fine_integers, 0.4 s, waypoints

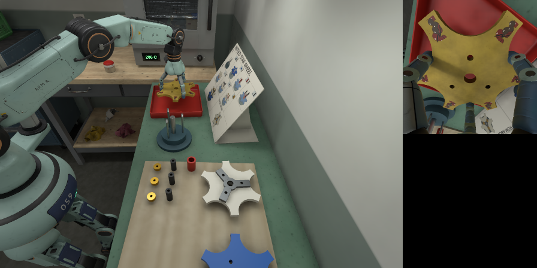R 425 537 85, 0 -1 -100, 100 6 0, 127, tips 0 -71 148, 62 36 148, -62 36 148. Base. Camera 539 -347 631, 2 72 -70, 100 0 3
42540,53721,8499,21523,22793,-165,12700,0,-7110,14806,6158,3632,14790,-6202,3638,14803,0,0,0

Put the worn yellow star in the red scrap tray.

42506,53702,7623,21525,22810,-97,11235,0,-2696,14701,223,175,13782,-357,174,13907,1,6,1
